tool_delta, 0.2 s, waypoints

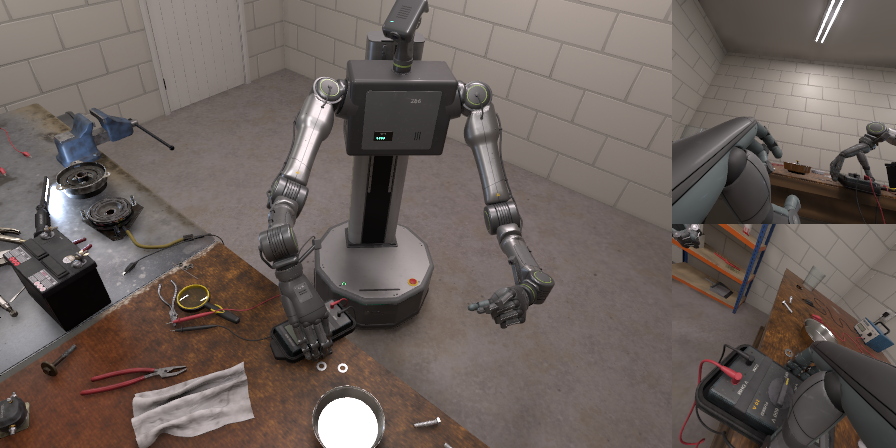R -24 942 663, 0 100 0, 57 1 -83, 114, tips 18 -11 147, 25 123 149, 5 124 149, -15 125 145, -33 123 122. L 396 934 734, -94 25 -23, 3 73 68, 38, tips 18 -17 138, 17 -95 139, 8 -52 88, -12 -48 78, -26 -47 71. Camera 1843, 3 66 75, 100 -4 0

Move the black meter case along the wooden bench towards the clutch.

R500500500500500500487t500505501i500490501m500491501r500491500l500493504 L500500500500500500499t500500500i500500500m500500500r500501499l500500500
